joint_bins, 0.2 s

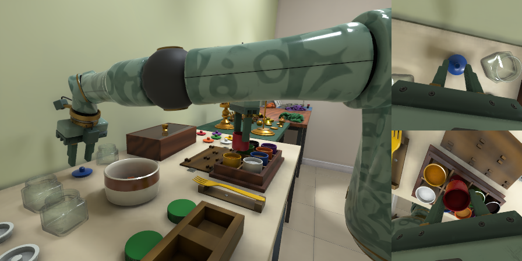R joints 111 2 -99 90 131 -98 58, 438 62 113, 0 0 -100, 85 -53 0, 52. L joints 93 35 -85 34 103 -78 35, 710 449 50, 33 8 -94, 23 -97 0, 34. Torso joints 274. Base. Camera 104 594 265, 69 -69 -22, -70 -71 3

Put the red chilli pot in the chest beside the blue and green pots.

126 128 127 129 125 130 128 97 128 128 128 128 128 128 128 78 128 128 128 128
